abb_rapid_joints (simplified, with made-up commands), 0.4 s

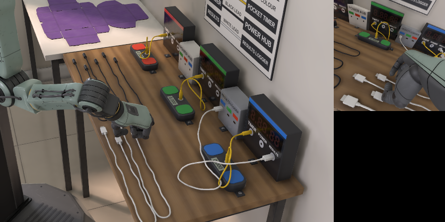R joints 7 -5 117 38 -96 -35, 440 105 809, -20 21 -96, 72 69 0, 12, tips 22 34 128, 23 78 131, 8 53 89, -13 48 79. Torso joints 620. Base. Camera 1005 -902 1702, -34 75 -57, 90 43 4
MoveAbsJ [7.4,-4.8,117.4,38.4,-96.4,-35.3], v10, fine, tool0;
g_MoveTo 12.1;
Set_thumb [21.6,34.3,128.4];
Set_index [23.2,78.4,130.6];
Set_middle [8.1,52.7,89.4];
Set_ring [-13.4,48.5,79.2];
Set_torso [619.9];
Set_base [0.0,0.0,0.0];

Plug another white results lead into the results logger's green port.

MoveAbsJ [3.7,-5.9,113.3,36.7,-90.5,-35.7], v100, fine, tool0;
Set_thumb [21.7,34.3,128.4];
Set_index [23.1,78.2,130.6];
Set_middle [8.1,52.7,89.1];
Set_ring [-13.4,48.5,79.3];
